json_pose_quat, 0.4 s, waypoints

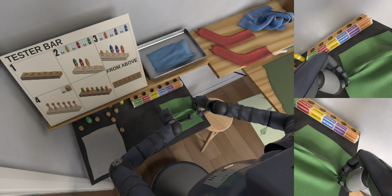R 450 -241 16, 1 14 -99, 100 -7 0, 0, tips 16 38 124, 17 53 125, 7 45 63, -10 42 56, -22 41 51. L 462 -61 36, -1 -14 -99, -100 7 0, 0, tips 16 -37 124, 17 -52 124, 7 -45 63, -10 -43 56, -22 -42 51. Base. Camera 200 219 1085, 38 -20 -90, -47 -88 0
{"right": {"position": [0.450, -0.241, 0.016], "rotation": [0.048, -0.728, -0.681, -0.052], "gripper": 0.000, "thumb": [0.016, 0.038, 0.124], "index": [0.017, 0.053, 0.125], "middle": [0.007, 0.045, 0.063], "ring": [-0.010, 0.042, 0.056], "little": [-0.022, 0.041, 0.051]}, "left": {"position": [0.462, -0.061, 0.036], "rotation": [0.051, 0.680, -0.730, 0.048], "gripper": 0.000, "thumb": [0.016, -0.037, 0.124], "index": [0.017, -0.052, 0.124], "middle": [0.007, -0.045, 0.063], "ring": [-0.010, -0.043, 0.056], "little": [-0.022, -0.042, 0.051]}, "base": [0.000, 0.000, 0.000]}

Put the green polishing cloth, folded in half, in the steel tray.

{"right": {"position": [0.450, -0.241, 0.027], "rotation": [0.048, -0.728, -0.682, -0.051], "thumb": [0.017, 0.051, 0.119], "index": [0.018, 0.043, 0.120], "ring": [-0.010, 0.044, 0.056], "little": [-0.021, 0.041, 0.052]}, "left": {"position": [0.463, -0.060, 0.036], "thumb": [0.016, -0.049, 0.119], "index": [0.019, -0.042, 0.120], "little": [-0.021, -0.042, 0.051]}}
